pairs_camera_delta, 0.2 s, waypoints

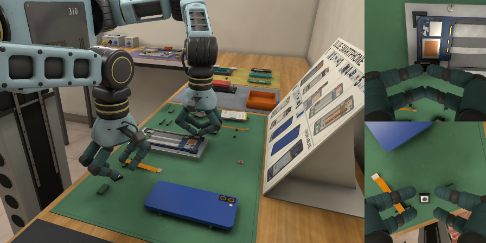R -131 107 539, -2 91 42, -72 28 -63, 23, tips 19 -19 109, 19 20 109, -19 20 109, -19 -20 109. L 45 35 700, 0 91 42, -95 -13 27, 3, tips 19 9 110, 19 -10 110, -19 -6 108, -19 6 107. Base. Camera 349, 2 -91 -42

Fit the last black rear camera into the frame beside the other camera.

R: position x=+0 y=+0 z=+0 rotation rx=+0.0 ry=-0.1 rz=+0.0 grip=+1 thumb thumb_x=+0 thumb_y=+0 thumb_z=-1 index index_x=+0 index_y=+0 index_z=+0 middle middle_x=+0 middle_y=+0 middle_z=+0 ring ring_x=+0 ring_y=+0 ring_z=+0 | L: position x=+0 y=+0 z=+0 rotation rx=+0.0 ry=+0.0 rz=+0.0 grip=-3 thumb thumb_x=+0 thumb_y=-5 thumb_z=-4 index index_x=+0 index_y=+11 index_z=-8 middle middle_x=+0 middle_y=+5 middle_z=-4 ring ring_x=+0 ring_y=-5 ring_z=-4 | base forward=+0 left=+0 turn_left=+0.0
